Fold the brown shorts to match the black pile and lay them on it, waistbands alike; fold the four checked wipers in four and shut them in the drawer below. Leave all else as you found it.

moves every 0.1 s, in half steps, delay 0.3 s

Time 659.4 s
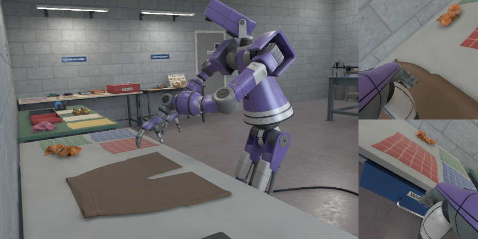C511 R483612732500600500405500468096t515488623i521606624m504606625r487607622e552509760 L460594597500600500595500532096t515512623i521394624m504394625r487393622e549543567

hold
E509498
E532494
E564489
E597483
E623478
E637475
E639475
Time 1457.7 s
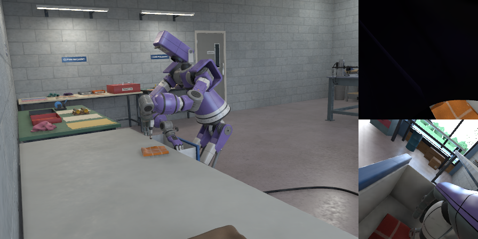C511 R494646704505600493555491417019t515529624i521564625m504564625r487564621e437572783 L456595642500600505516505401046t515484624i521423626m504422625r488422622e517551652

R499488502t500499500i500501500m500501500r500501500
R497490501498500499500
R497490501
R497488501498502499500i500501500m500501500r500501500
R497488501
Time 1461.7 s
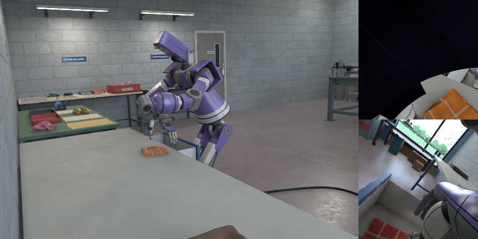C511 R484625713507597479538477410035t515522624i521572626m504572625r487573622e433572810 L457595642500600504504504400046t515484624i521423626m504422625r488422622e514548652

R476474530485530499500 L504506493497532501500i500501500e472480505
R477476529485530499500t500497500i500503500m500503500r500503500 L503510495498534499500e475480509
R478478527485530499500 L503510495498534499500e473480508
R479480525485530499500t500496500i500503500m500503500r500503500 L504510497498532499500e478486506
R479480525485530499500t501498500i500502500m500502500 L504508497497532501500e481492506
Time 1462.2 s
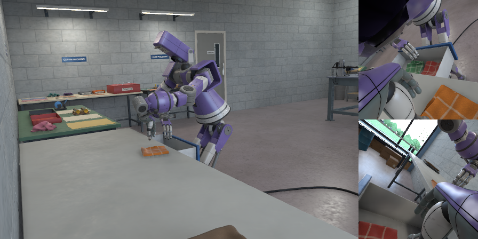C511 R477617721502593464511464407042t515519624i521575626m504576625r487576622e444577831 L458597640501600503474503404045t515483624i521423626m504423625r488422622e507542653

R482482524484530500500t501497500i500503500m500503500r500503500 L502510496499530502500e482494508
R483486523486530501500 L503510495500528500500e484494509
R484488521486532504500t500497500i500503500m500503500r500503500 L502512496498522499500e487498507
R482488520488532505500e567514528 L502514496497516501500e493500505
R483488518487532507500t500497500i500503500m500503500r500503500e564512521 L502516496499512502500
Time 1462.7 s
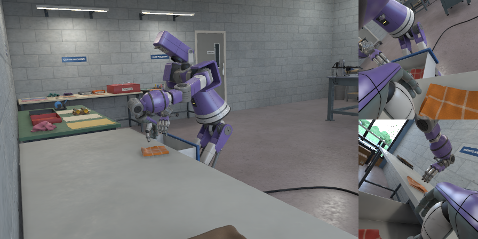C511 R471611727491587452485451414050t515514624i521579626m504580625r487580622e460581845 L459600639501600502446502416045t515483624i521424626m504423625r488422622e502540655

R483488518489532508500e569514515 L502516496500510500500
R485490519489532508500t500497500i500503500m500503500r500503500e571514512 L502518496500510500500
R486490517489532508500e568514505 L502518496500512500500
R484494516489532508500t500497500i500503500m500502500r500503500e569514499 L502522496498512499500
R485494515489530508500t500497500m500502500 L501522498498512499500
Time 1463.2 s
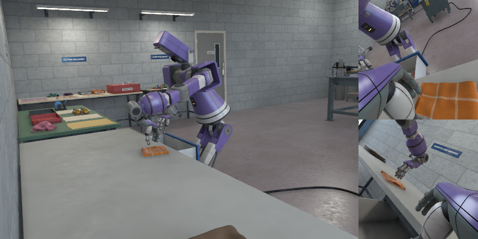C511 R465608733472581448464441428058t515511624i521583626m504583625r487584622e478585851 L459604638501600501435501424045t515483624i521424626m504423625r488422622e499541657

R486494513490530506500t500497500i500502500m500502500r500502500 L501520498500510500500
R489494512492528507500i500502500m500502500r500502500 L501518498500510500500
R491496509493522505500 L501516498500508500500
R493500505495516504500t500499500 L500512500500506500500
R495500504 L500508500
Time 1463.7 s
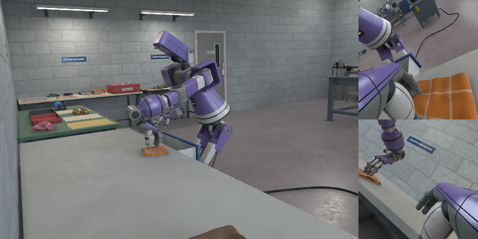C511 R461605737453573451449432447065t515507624i521587626m504587625r487587622e494588849 L460609637501600501427501431045t515483624i521424626m504423625r488422622e497543660

R499500502500502500500
hold
hold
hold
hold
